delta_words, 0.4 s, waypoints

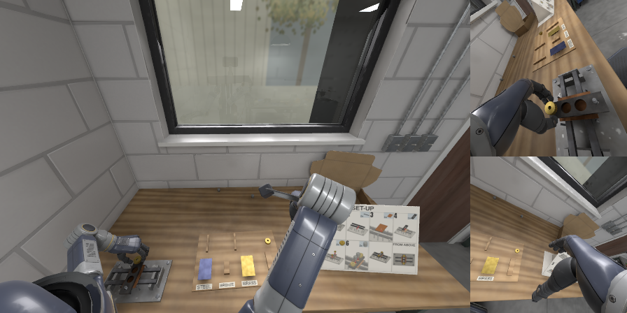R 176 404 307, 0 100 0, 31 0 95, 96, tips 15 -12 123, 21 106 124, 4 106 125, -13 107 122, -28 104 102. L -423 726 356, 1 100 0, -94 1 -35, 33, tips 14 -23 124, 24 -71 126, 7 -72 126, -10 -43 56, -22 -42 51. Base. Camera 803, 0 51 86, 100 0 0

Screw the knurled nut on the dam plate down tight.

R right 0 tipaway 0 L right 1 near 1 ccw 51 open 2t501501500i500499499m500500499r500503509l501503508 B500500500
